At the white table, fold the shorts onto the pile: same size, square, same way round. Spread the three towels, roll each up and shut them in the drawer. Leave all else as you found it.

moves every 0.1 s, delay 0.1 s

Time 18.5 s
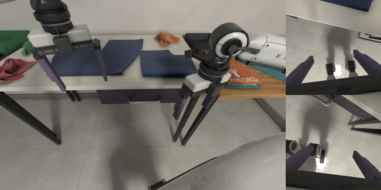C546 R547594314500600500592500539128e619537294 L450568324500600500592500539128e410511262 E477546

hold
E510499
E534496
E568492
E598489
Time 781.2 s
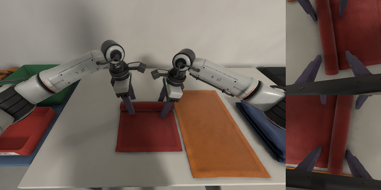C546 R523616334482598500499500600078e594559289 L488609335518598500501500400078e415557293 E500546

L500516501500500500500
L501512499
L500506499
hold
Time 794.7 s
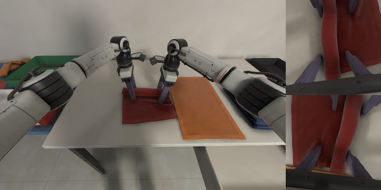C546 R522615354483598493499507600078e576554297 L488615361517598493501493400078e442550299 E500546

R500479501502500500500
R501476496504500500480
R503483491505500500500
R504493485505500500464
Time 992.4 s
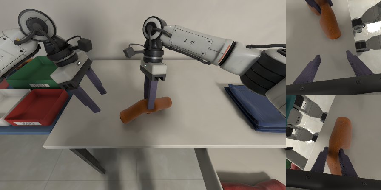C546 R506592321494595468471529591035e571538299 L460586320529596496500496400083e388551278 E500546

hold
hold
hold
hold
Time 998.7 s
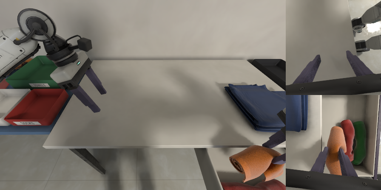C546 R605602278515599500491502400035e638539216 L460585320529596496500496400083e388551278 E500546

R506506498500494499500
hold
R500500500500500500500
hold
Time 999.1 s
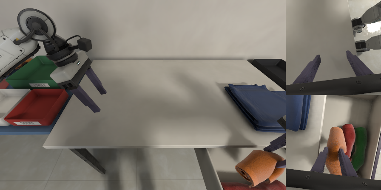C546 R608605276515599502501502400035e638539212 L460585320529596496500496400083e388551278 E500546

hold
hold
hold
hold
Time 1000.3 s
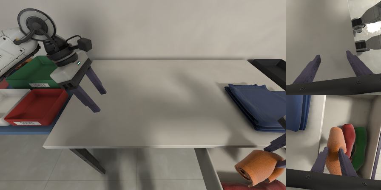C546 R608605276515599502500502400035e638540212 L460585320529596496500496400083e388551278 E500546

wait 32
E495500
E476502
E445505
E413507
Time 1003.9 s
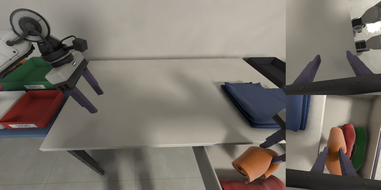C546 R605605282515599503506502400035e639539219 L455585318529596498505496400083e385551272 E497546

E393509
E392509
E412507
E446504
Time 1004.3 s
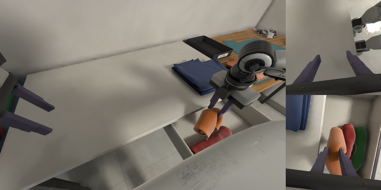C548 R573604321513599509547502412035e629539278 L421585291527596510546496411083e377550220 E472548

hold
hold
hold
hold
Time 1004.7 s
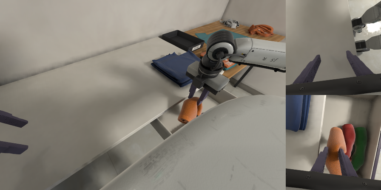C549 R560604330511599510558502419035e622538295 L414584280525596514558496418083e379550204 E465549

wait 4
R504500503501500501500
R508500507503500502500
R512500511504500503500e508505481
R513500513505500503500e509507479
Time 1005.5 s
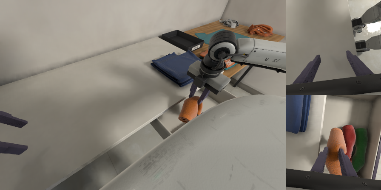C549 R561604331510599512558504419035e623539292 L414584280525596514558496418083e379550204 E465549

R514501514505500503500
R515501513505500503500
R515501513506500503500
R514501513506500504500
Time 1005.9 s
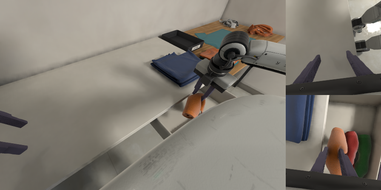C549 R568604338505598520558514419035e627541280 L414584280525596514558496418083e379550204 E465549

R514502513505500504500
R515503513504500503500
R516505514504500502500e503504485
R516507514505500503500e501507485
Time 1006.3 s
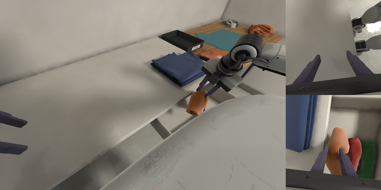C549 R574605343500596526557522421035e629542274 L414584280525596514558496418083e379550204 E465549

R514508513505500503500
R512509511504500503500
R508512507
R505513505502500501500
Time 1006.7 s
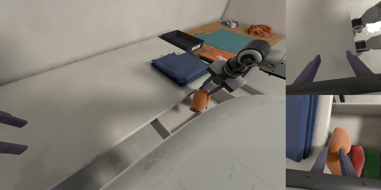C548 R580609349496595532556529422035e629544268 L414584280525596514558496418083e379550204 E465549

R503516504
R502518503
R501517501e499502503
R500513500e499504502
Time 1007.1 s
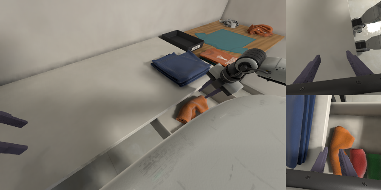C548 R581616350495594534556531423035e630543268 L414584280525596514558496418083e379550204 E465549

R500507500
hold
hold
R502495499499500500505
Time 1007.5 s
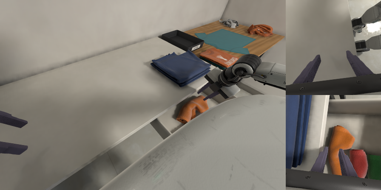C549 R582620351495594534556531423035e629544268 L414584280525596514558496418083e379550204 E465549

R503489497499500501513
R505485495499500502500
R506482494498500502521
R506481495498499502500
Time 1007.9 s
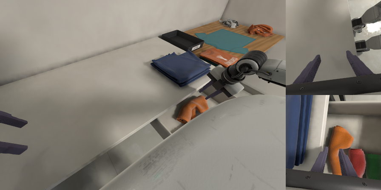C549 R583616349493594533555531422035e630544266 L414584280525596514558496418083e379550204 E465549

R507482495498499502505
R506485495499499502500e500502491
R504489497e500504493
R501494499499500501500
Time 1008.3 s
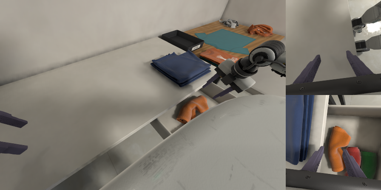C548 R586607347490595530555531423060e630544261 L414584280525596514558496418083e379550204 E465549

hold
R500500500500500500500
hold
hold
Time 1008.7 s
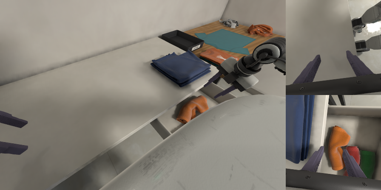C549 R586606347489595530555531422060e630545261 L414584280525596514558496418083e379550203 E465549

R499501501
L500500501 B500500499
B500500497
R499500500 L501500501 B500500496
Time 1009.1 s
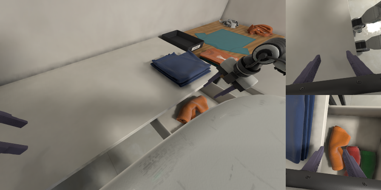C549 R586607347489595530555531422060e630544261 L414584280525596514558496418083e379550204 E465549

R498500501 L502500502 B500500496
R497500502500499500500 B500500495
R496500503 L501500501 B500500494
R496500503500499500500 L501500501500501500500 B500500493
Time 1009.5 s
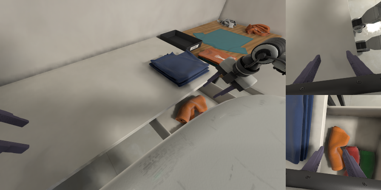C549 R585607347489595530556531423060e630544262 L414584280525596514558496418083e380550205 E465549

R495500503500499500500 L501500502 B500500492
R494500503500498500500 L501500502 B500500491
R492500503 B500500490
R492500504500498500500 L501500501 B500500489
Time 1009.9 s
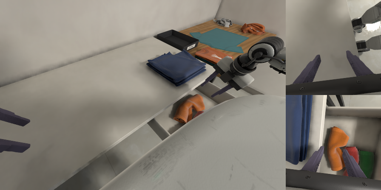C549 R583607349489595530557531424060e630544265 L415584281526596513557496418083e380550205 E465549

R491500505500498500500 B500500489
R490500505500498500500 L501500502500501500500 B500500488
R489500505500498500500 B500500487
R489500506500498500500 L501500501 B500500486
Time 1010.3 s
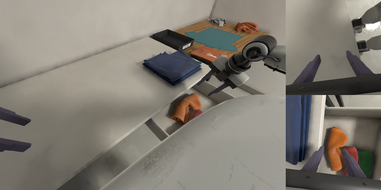C549 R579607351488595529559531425060e629543269 L415584282526596513557496418083e380550206 E465549

R488500506500497500500e498502512 L501500501 B500500485
R487500506500497500500 L501500502 B500500484
R486499506500497500500 L501500502 B500500484
R485500506500497500500 L501500501501501500500 B500500483
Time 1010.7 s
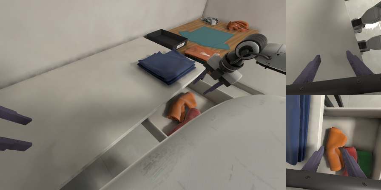C549 R573607353487595529562530428060e628543274 L415585282526596513556496417083e380550207 E465549

R484500507500497500500 L501500501 B500500482
R484500507500497500500 L501500501 B500500481
R483500507500496500500 B500500481
R482500506500496501500 L500500501 B500500481
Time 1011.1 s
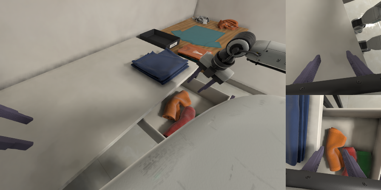C548 R567607356486595528565530431060e627542282 L416585283526596514556497417083e380550207 E465549

R480500506500496501500 L500500501 B500500480
R480500507500496500500 L501500501 B500500479
R481500507500496500500 L501500501 B500500478
R480500507501496500500 L501500501500501500500 B500500478
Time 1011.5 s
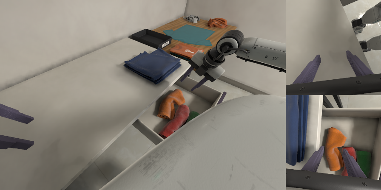C548 R558607359484595527569530435060e624540289 L416585283526596514555497417083e380550207 E465549

R479500506501496500500 B500500478
R478500506500496500500 B500500477
R477500506500496500500 L500500501 B500500477
R477500506500496500500 B500500477
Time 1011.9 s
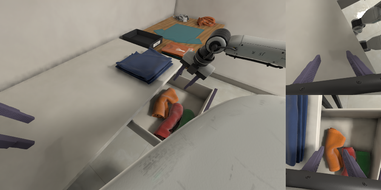C549 R549607362482595526573530439060e620539297 L416585283526596513555497416083e380550208 E465549

R476500505500495500500 B500500476
R476500505500495500500 B500500475
R476500504500495500500 L501500501 B500500475
R475499504500495501500 B500500476
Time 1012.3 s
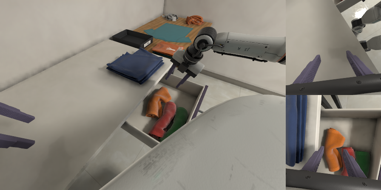C549 R539607364481595525577530444060e614538306 L416585284526596513555497416083e381550208 E465549

R474499504500495501500 B500500476
R474500503500495500500 B500500475
R475500503500496500500 B500500475
R475500503500496500500 B500500475
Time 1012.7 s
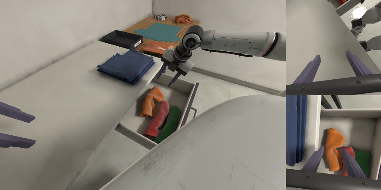C549 R526607366479595523582530451060e607536315 L417585284526596513555497416083e381550209 E465549

R474500502500495500500e482496515 B500500475
R473500501501495500500e482495514 B500500474
R474500501501495500500e481495514 B500500474
R474499501500495500500 B500500475
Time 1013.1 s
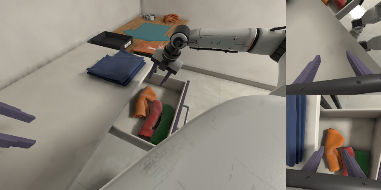C548 R516607366477595522585530456060e600535321 L417585284526596513555497416083e381550208 E465549

R473499500500495501500 B500500475
R473500499500495501500 B500500475
R474500499500495500500 B500500475
R474500499500495500500 B500500476
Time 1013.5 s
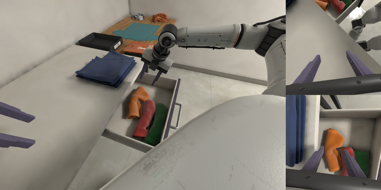C549 R505607366475595520588531463060e591534326 L417584284526596513555497416083e381550208 E465549

R474500498500495500500 B500500476
R474500497500495500500 B500500476
R475500497500495500500 B500500476
R475500497500495501500e480496507 L499500499 B500500477
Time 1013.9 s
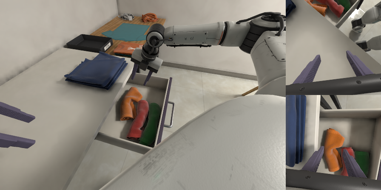C549 R493607365474595518590530469060e582533331 L417584284526596513555497416083e381550208 E465549

R475500496500495501500 B500500477
R476499496500496500500 B500500478
R477500495500496500500 B500500478
R477500496500495500500 L500500499 B500500478
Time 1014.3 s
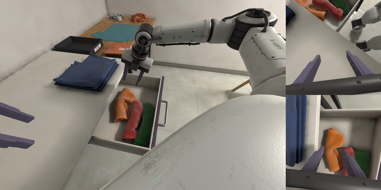C549 R481606363473595516592530476060e572532334 L416584284526596513555497416083e380550209 E465549

R478500495500495500500 B500500479
R478500495501496500500 L499500499 B500500480
R478500495501496500500 B500500480
R479500494500496500500 L499500499 B500500481
